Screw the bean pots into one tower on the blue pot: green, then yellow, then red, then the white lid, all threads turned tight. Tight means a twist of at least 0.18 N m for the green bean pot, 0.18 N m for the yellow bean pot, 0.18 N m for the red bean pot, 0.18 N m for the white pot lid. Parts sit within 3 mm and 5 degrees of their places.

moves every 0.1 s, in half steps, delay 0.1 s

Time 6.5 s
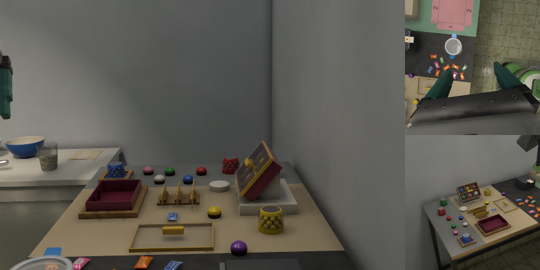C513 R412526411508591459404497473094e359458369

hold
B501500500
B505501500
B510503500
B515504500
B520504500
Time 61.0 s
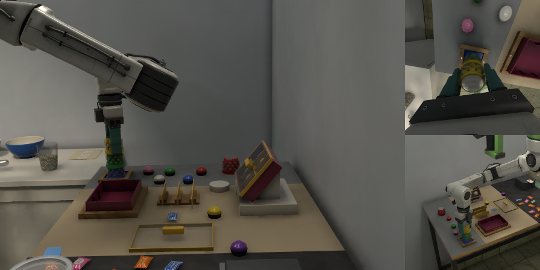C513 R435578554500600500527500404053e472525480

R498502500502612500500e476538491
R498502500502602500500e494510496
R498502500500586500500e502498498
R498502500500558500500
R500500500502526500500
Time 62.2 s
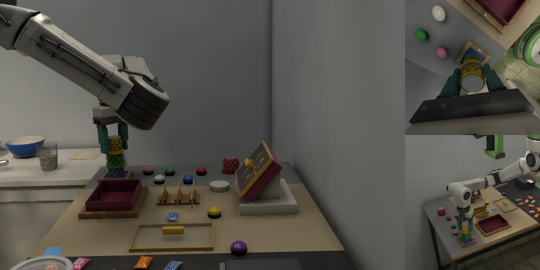C513 R435578554500600500428500430053e467532479

hold
R500500500
hold
R500500500500484500500
R500500500500454500500
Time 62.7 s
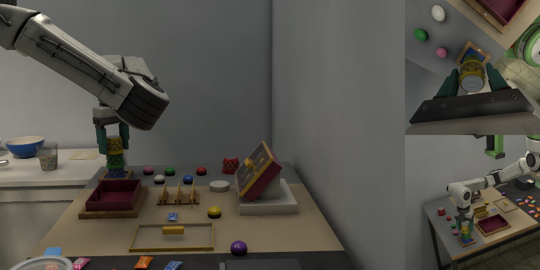C513 R435578554500600500429500429062e467532479

R500500500500426500500
R500498500502408500500
R500498500502400500500
R500500500500396500500
R500500500500396498500
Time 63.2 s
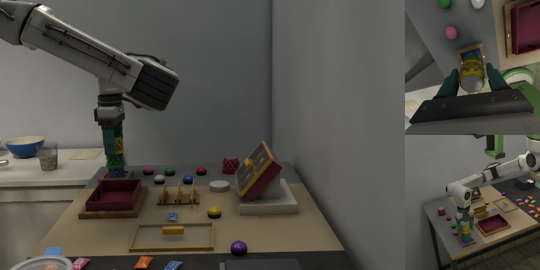C513 R435578554500600501498501400062e473523480

R500498500500396500500
R500498500500396500500
R500500500500398500500
R500500500502398500500
R500498500500396500500e511466512
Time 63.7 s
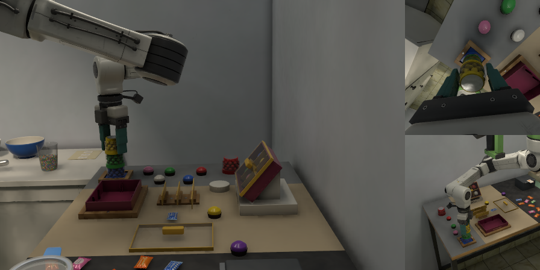C513 R435578554500600500581500441062e479510484

R500498500500396500500
R498500500500396500500
R500500500500396500500
R500498500500396500500
R500498500500396500500
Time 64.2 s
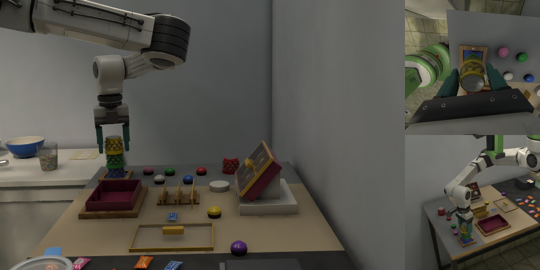C513 R435578554500600500594500533062e481501488

R498498500500396500500
R498500500500396500500
R500500500500396500500
R500500500500396500500e502478508
R500498500500398500500
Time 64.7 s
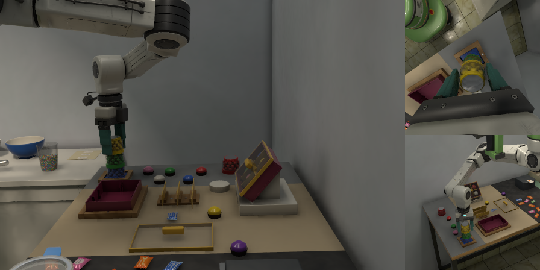C513 R435578554500600501526499597062e482492492

R500498500500398500500
R500498500500396500500
R500500500500396500500
R500500500500396500500
R500500500500396500500
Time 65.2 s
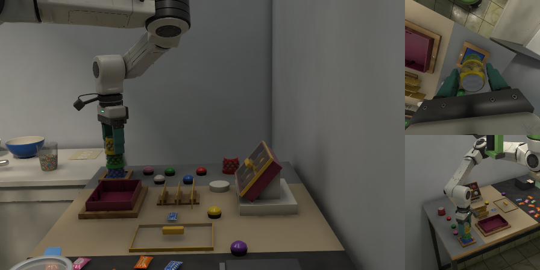C513 R435578554500600501436500577062e482485495

R500498500500396500500
R500498500500402500500
R498500500500414500500
R498500500500438500500
R500500500500472500500
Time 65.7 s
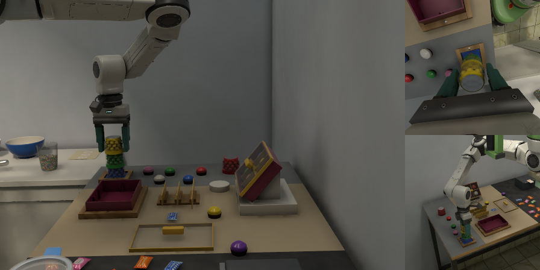C513 R435578554500600500400500500062e482480499

R500500498500494500500
hold
R500498500
R500498500500500500460
R500498500500500500460
R500500500500500500460
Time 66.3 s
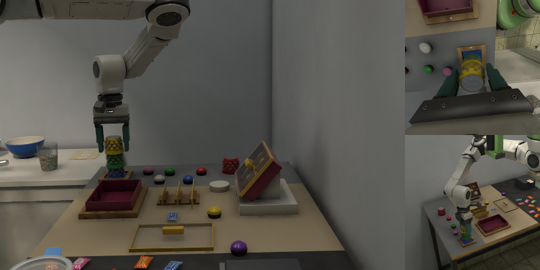C513 R435578554500600500400500493062e482479499

hold
R500500500500500500460
R500500500500500500490
R500500500500518500490
R500500500500550500490
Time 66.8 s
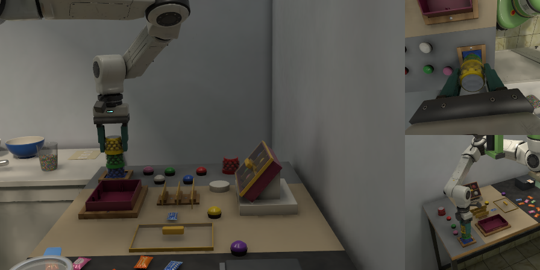C513 R435578554500600500400500495053e482479499

R500500500500576500500
R500502500500594500500e503526486
R500502500500602500500
R500502500500604500500
R500502500500604500500
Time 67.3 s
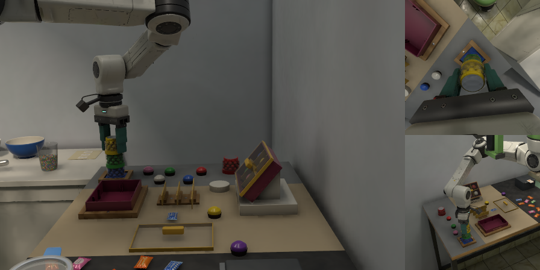C513 R435578554500600500426500567053e482484496

R498502500500604500500
R498502500500604500500
R498502500500604500500
R500502500500604500500
R500502500500604502500e499534482
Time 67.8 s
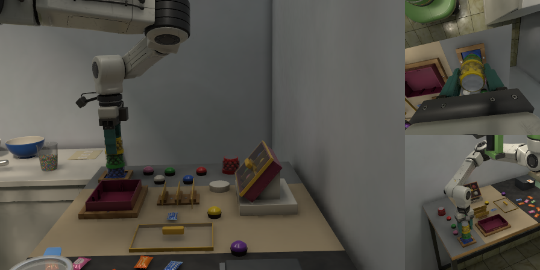C513 R435578554501600500513500599053e482489494

R500502500500604500500
R498502500500604500500
R498502500500604500500
R500502500502604500500e495540480
R500502500502604500500
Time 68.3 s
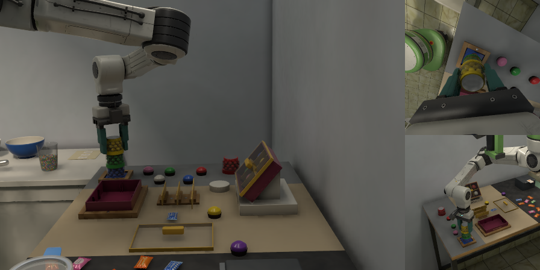C513 R435578554501600500589499546053e482497490

R500502500500604502500
R500502500500604500500
R500502500500604500500
R500502500500604500500
R500502500500604500500
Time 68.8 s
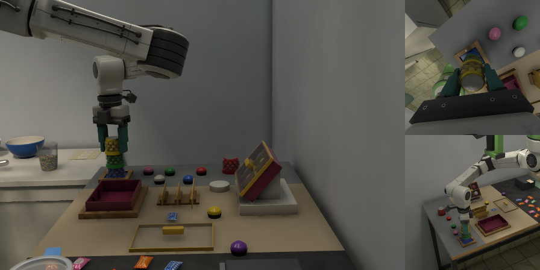C513 R435578554500600500588500453053e480507486

R500502500502604500500e483548483
R500502500502604500500
R500502500500604500500
R500502500500604502500
R500502500502604502500
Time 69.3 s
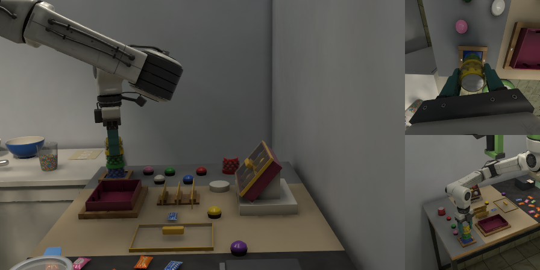C513 R435578554501600500512500401053e476519482

R500502500502604500500
R500502500500596500500
R500502500500584500500
R500502500500558500500
R500502500500528500500
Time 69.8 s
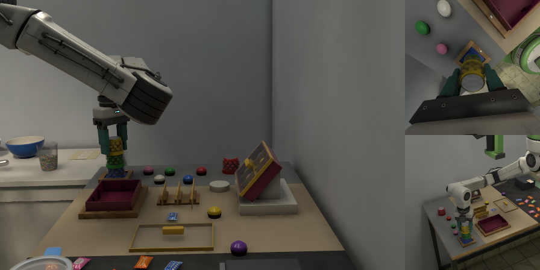C513 R435578554500600500433500425053e469530479

hold
hold
R500502500500500500510
R500502500500500500509
hold
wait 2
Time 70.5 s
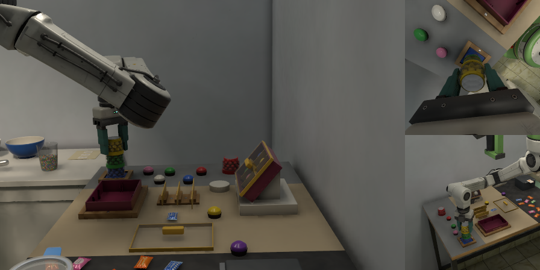C513 R435579554500600500429500430059e468531479

hold
hold
R498498500
R498496500502496500500
hold
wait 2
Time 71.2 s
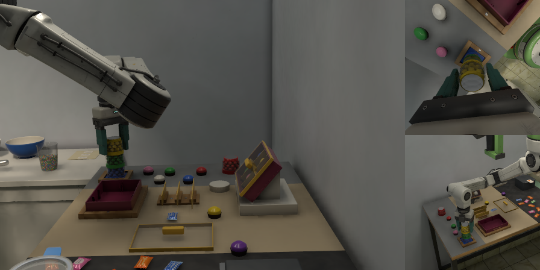C513 R435578554500600501430501429062e468531479

R500500500500500500460
R500500500500500500460
R500498500500500500460
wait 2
R500500500500500500460
R500500500500500500490
R500500500500500500490
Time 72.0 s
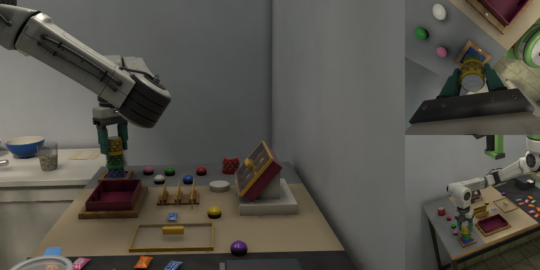C513 R435578554500600501430501429053e468531479

R500500500500510500490
R500500500500524500500e486518501
R500500500500536500500
R500500500500542500500
R500500500500534500500
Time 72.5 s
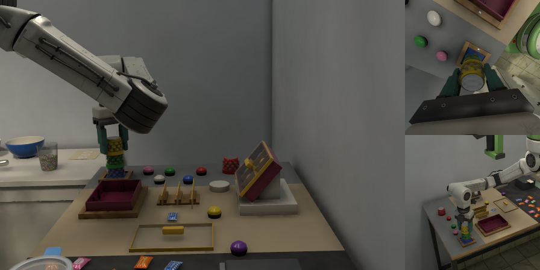C513 R435578554500600501418501442054e466534479

hold
R500500500500508500500
hold
hold
R500500500500502500522
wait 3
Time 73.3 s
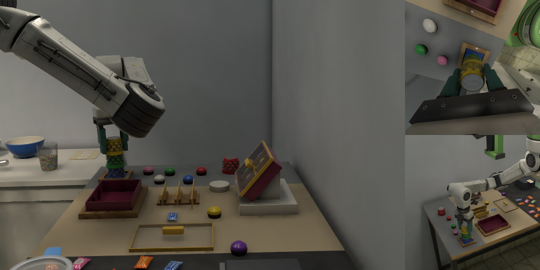C513 R435578554500600501412500452053e465536478

hold
hold
hold
hold
R498490500500494500500
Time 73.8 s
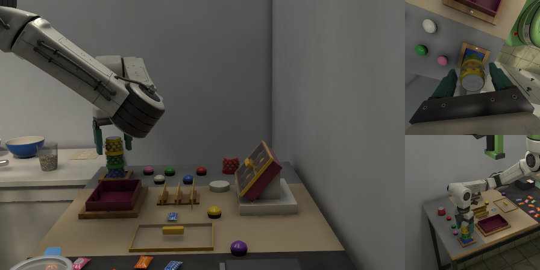C513 R435578554500600501412500453075e465536478

R498474500500486500500
R500456500500480498500
R500442500500472500500
R506440500500470500500e537440516
R516450501500474498500e540434508
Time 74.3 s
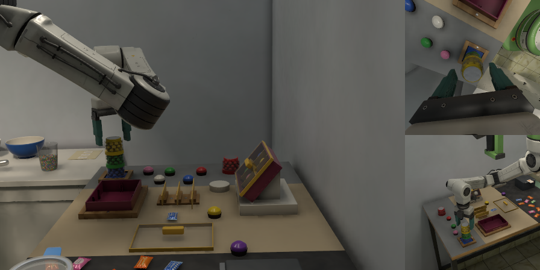C513 R435570554500600501420501440075e468531481

R538466502506472494500e532448489
R566478507514464489500
R588486508521460481500
R599492512525458471500
R601496511526456465500
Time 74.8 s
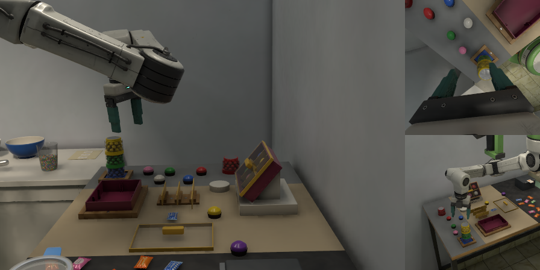C513 R448561556508599511442513420075e477517475

R601496511522456459500
R605494509516458455500
R607494509508458456500
R608498507498458460500e513452467
R606506505486460467500e516446489
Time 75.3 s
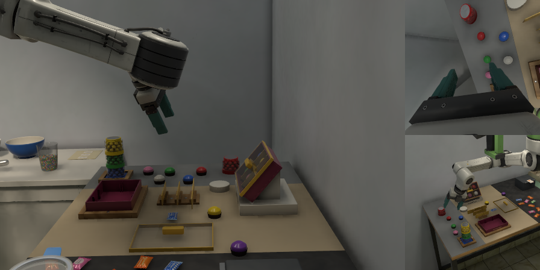C513 R476560559534587535489541409075e480508458

R604514503479460473500e514450503
R600526503475460477500e513458511
R592540502475460477500e509472518
R582552500477462479500e505488522
R566560501479464483500e503498526
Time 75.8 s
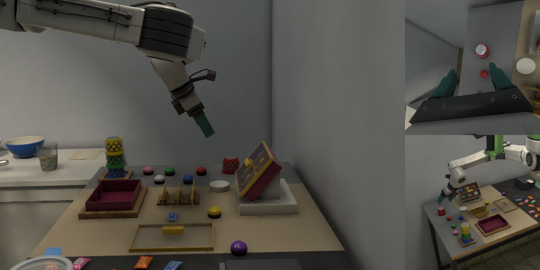C513 R504566560542584534532521408075e484496459

R550562500481468485500
R532554501485474489500
R518540499490482492500
R508524500494490494500
R502510500
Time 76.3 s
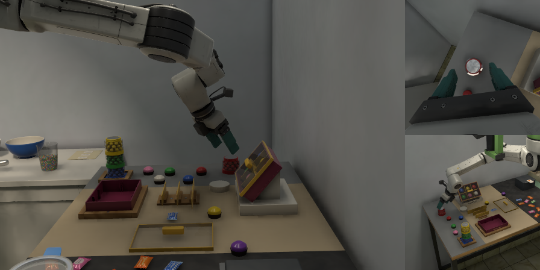C513 R516580560544584532557501418075e484498465

R500502500
R500500500500500500500
hold
R500498500
R502504502
R506514504
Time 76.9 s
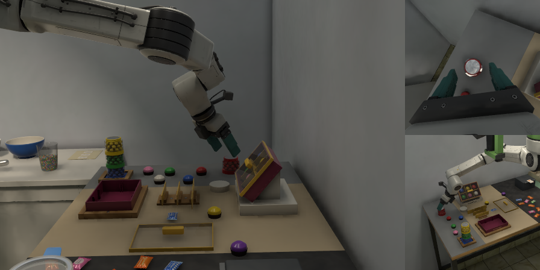C513 R517582560544584532559500419075e484498466

R508526508
R513532511
R513534511
R512532509
R510526508
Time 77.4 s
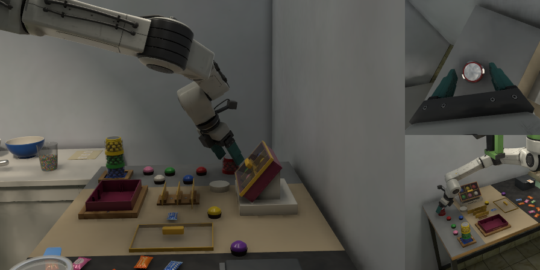C513 R520590562544584532559500419075e483503470

R508518506
R506508502
R502504500
hold
hold
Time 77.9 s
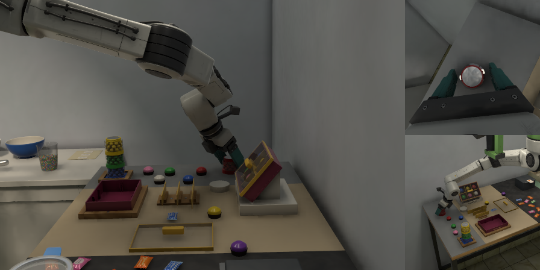C513 R522593563544584532559500419075e482506472

hold
R500498500500500500460
R500498500500500500460
R500498500500500500460
hold
R500500500500500500460
R500500500500500500460
R498500500500500500460
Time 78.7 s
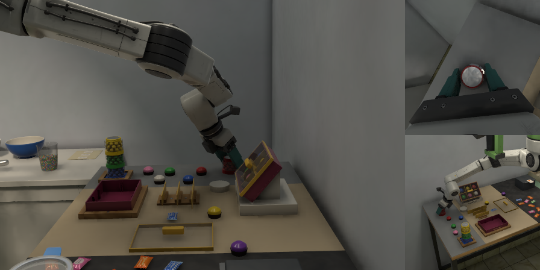C513 R522593563544584532559500419052e482506472

R498500500500500500490
R498488500500496500490
R498470502500490500490
R500446502500482500500
R496424502500472500500e515442473
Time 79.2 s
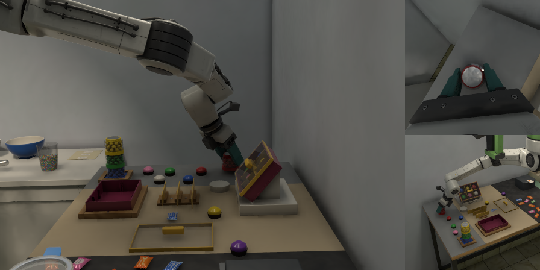C513 R521589563543584534563500422051e482504471

R488410501500468500500e515434467
R478410497500466502500
R464418494500466502500
R452426490500466500500
R433438487500466500500
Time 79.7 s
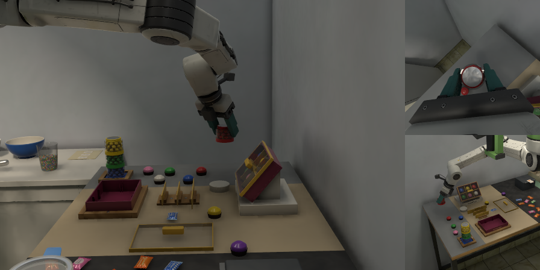C513 R515567563531584545583499444051e485489461

R419448482500466502500
R405460476500462502500
R395472473500460502500
R389484471502460500500
R387492471502458500500
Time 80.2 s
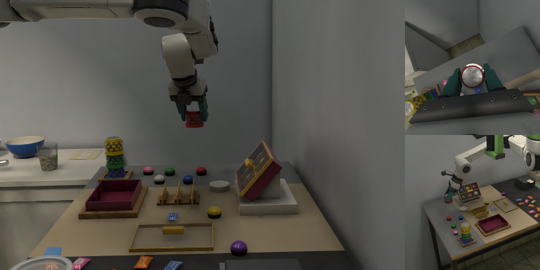C513 R491556557514584552597500475051e484481449

R385498471500458502500
R385500471498458502500e495492480
R384500469500460502500e495490484
R386500469500460500500e495500488
R395500471500462500500e498502494
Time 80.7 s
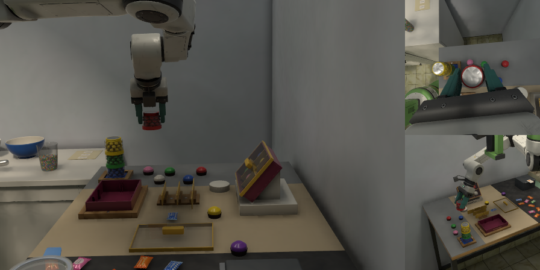C513 R461555549493584554599500513051e482479441

R407502474500466502500
R427500479500472502500
R449498484500480500500
R468500491498488500500
hold
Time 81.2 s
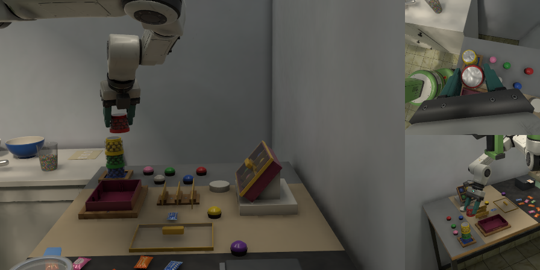C513 R441555543480584551593500538051e481479440

hold
hold
hold
R495500512
R489500525
R482502537
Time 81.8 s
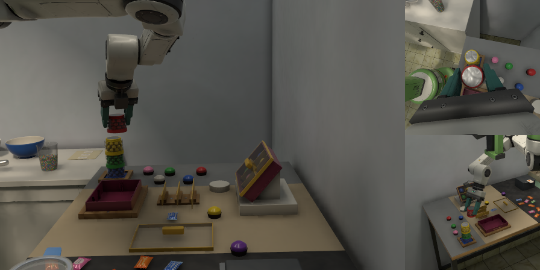C513 R440555544479584550592500539051e482480442

R480506545502500500500
R480512547
R482518541
R487524527
R493528514
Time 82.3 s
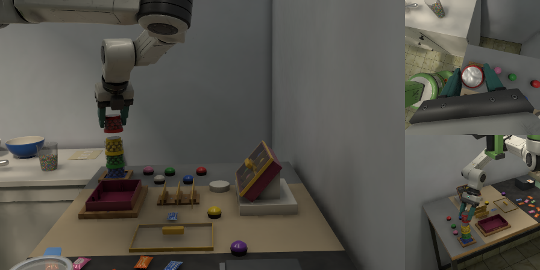C513 R435558555479584550592500539051e485485456

R496524506
R498518502500502498500
R502510500500512498500
R504504500500524500500
R504504500498534500500
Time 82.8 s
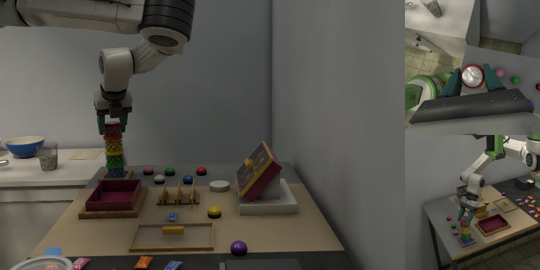C513 R434563557481583552593500536051e485490458

R504504500498538500500
R504504500500540500500
R506504500500540500500
R506504500498540500500
R504504500498540500500
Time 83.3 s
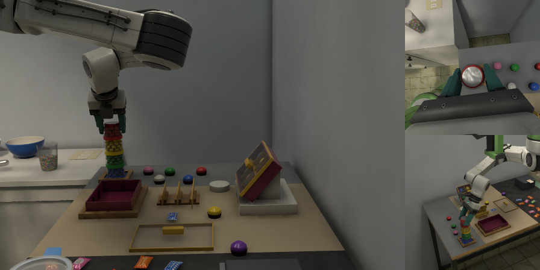C513 R435563557499583555600500503051e482502457

R504504500500540500500
R504504498500540500500
R504504498498540500500e487538529
R504504498498540500500
R504504498500540500500
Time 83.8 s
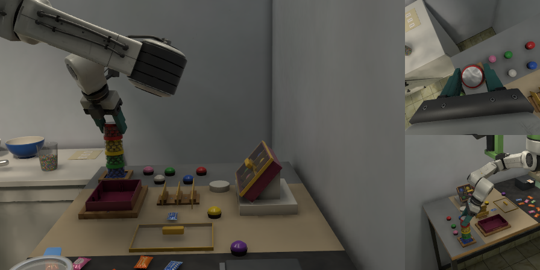C513 R436563557518583552594500467051e479514462

R504504498500536500500
R502504498498522500500
hold
hold
R500504500500502500515
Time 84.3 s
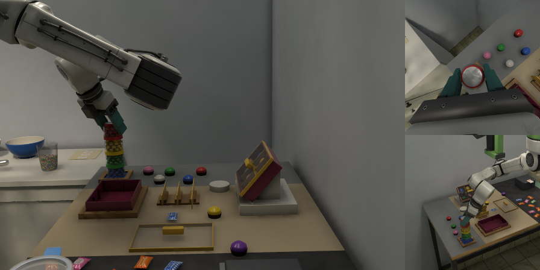C513 R437563557530583546584500446051e475521468

hold
hold
hold
hold
hold
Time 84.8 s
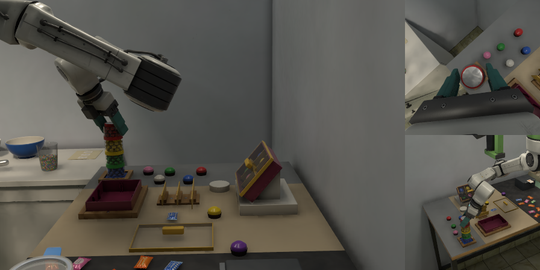C513 R437564557531583546583500445065e475521469

R500500500498498502500
R498502498488488507500
R496504498478476511500
R494508498471460513500
R492510496465444514500
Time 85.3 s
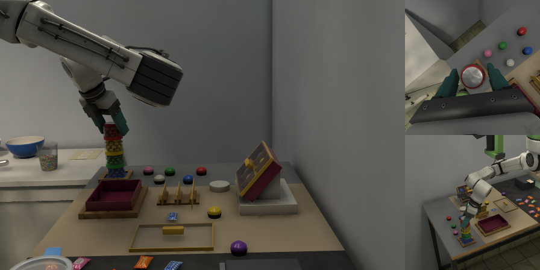C513 R436564556523588541588499453066e477518469

R494510494460426510500
R496508492458412504500
R498508490458402498500
R500506492462394492500e505446576
R502502496476390491500
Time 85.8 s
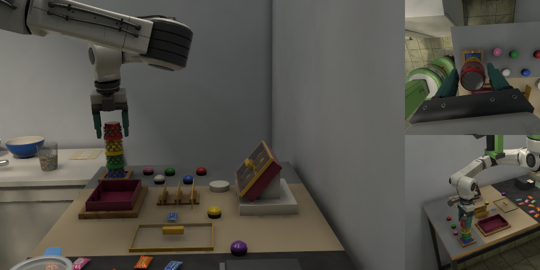C513 R435567555499599512598498522066e483501480

R500500498492388494500
R500500498498388498500
R500500498500390500500
R500500500500390500500
R500500500500390500500
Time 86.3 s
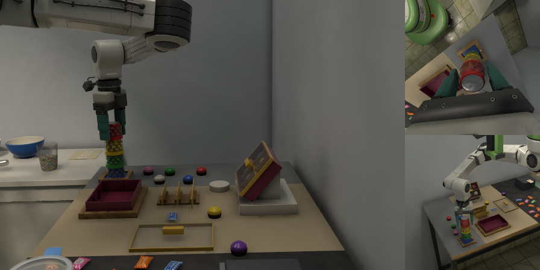C513 R435568554500600500532500595066e483491489

R500500500500388500500
R500500500500388500500e500484506
R500498500500390500500
R500500500500390500500
R500500498500390500500
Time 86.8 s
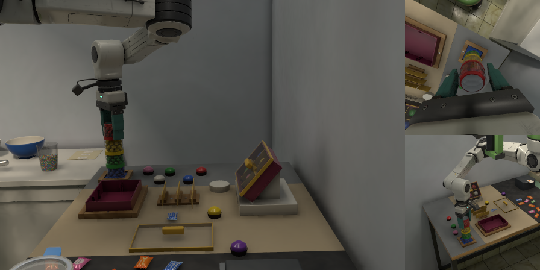C513 R435568554500600500435500576066e483485492

R498498500500388500500
R500498500500388500500
R500500500500394500500
R500500500500418500500
R500500500500444500500
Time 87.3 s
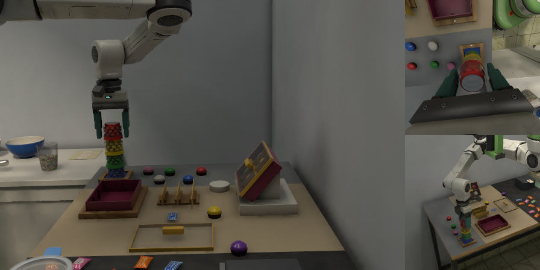C513 R435568554500600500401500485066e483479494

R500500500500472500500
hold
hold
R500498500500500500460
R500498500500500500460
R500498500500500500460
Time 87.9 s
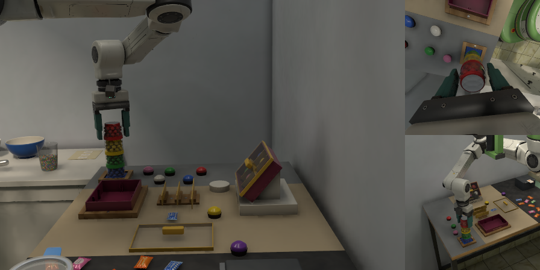C513 R435568554500600500409500460066e483478494

R500500498500500500460
R498500498500500500460
R500500500500500500490
R500500500500506500490
R500500500500534500490
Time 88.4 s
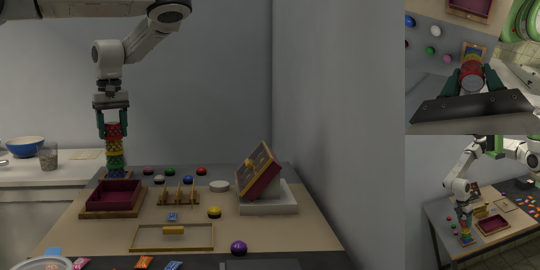C513 R435567554500600500409500459053e483478494

R498500500500564500500
R498502498500588500500e502520492
R498502498500600500500
R500502498500606500500
R498502500500606500500
